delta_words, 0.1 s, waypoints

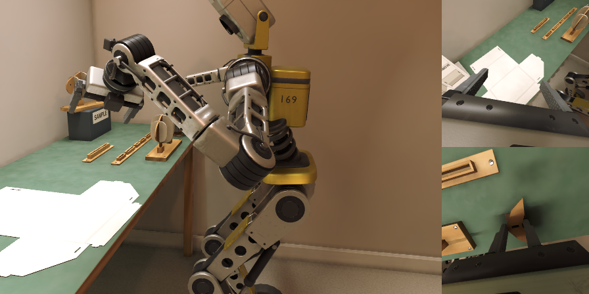R -188 409 1709, 0 100 0, 13 0 99, 33. L -264 167 826, -50 65 57, 85 27 45, 110. Base. Camera 443, 1 28 96, 100 -4 0

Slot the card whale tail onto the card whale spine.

R up 5 tipaway 0 close 33 L away 1 B500500499
